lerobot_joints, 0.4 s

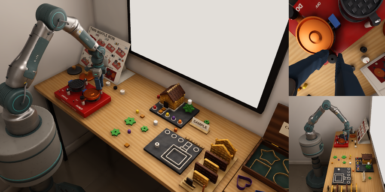R joints -9 39 106 0 35 61, 556 88 101, -1 0 -100, 78 62 -1, 24. Torso joints 271. Base. Camera -185 -1105 1139, 53 56 -63, 73 -68 0
{"j1.pos": -9.4, "j2.pos": 39.1, "j3.pos": 106.3, "j4.pos": 0.4, "j5.pos": 35.1, "j6.pos": 60.6, "grip.pos": 27, "t1.pos": 270.7, "forward.pos": 0.0, "left.pos": 0.0, "turn_left.pos": 0.0}

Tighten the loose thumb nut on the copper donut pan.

{"j1.pos": -8.3, "j2.pos": 39.2, "j3.pos": 105.9, "j4.pos": -0.4, "j5.pos": 35.4, "j6.pos": 117.8, "grip.pos": 12, "t1.pos": 270.7, "forward.pos": 0.1, "left.pos": -0.1, "turn_left.pos": 0.0}
